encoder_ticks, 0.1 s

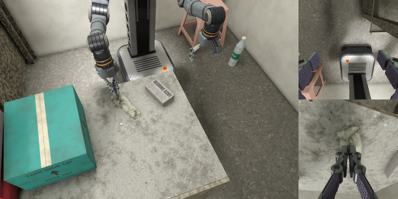R joints 43 20 70 23 -97 -21, 657 -349 828, 30 8 -95, -27 96 0, 2. L joints 45 -16 70 -13 -115 6, 597 96 828, 0 0 -100, 0 -100 0, 106. Torso joints 606. Camera 1212 -388 1590, -52 18 -84, 32 95 1
2536,2277,2843,2310,947,1809,2,2556,1865,2847,1904,734,2116,106,606

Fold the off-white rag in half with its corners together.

2511,2286,2891,2332,936,1809,0,2556,1865,2848,1904,735,2115,106,607
